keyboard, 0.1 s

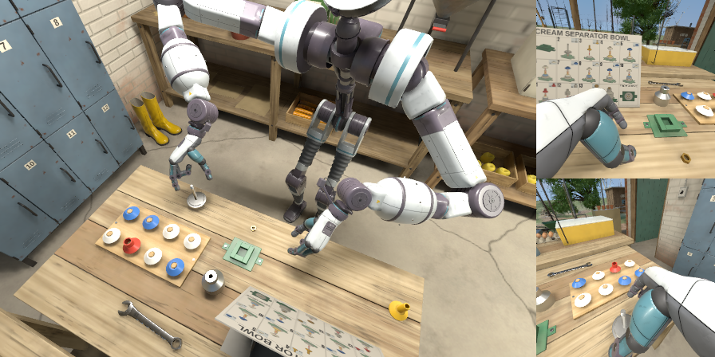R -261 775 577, 25 85 -47, -93 9 -34, 68, tips 21 -2 153, 21 118 155, 9 54 93. L 103 817 362, -56 82 13, 23 0 97, 23, tips 21 -28 153, 22 -88 155, 9 -55 93. Base. Camera 899, 2 79 61, 100 -2 0

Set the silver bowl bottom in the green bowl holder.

R> a4 f10 w5 j1 x1
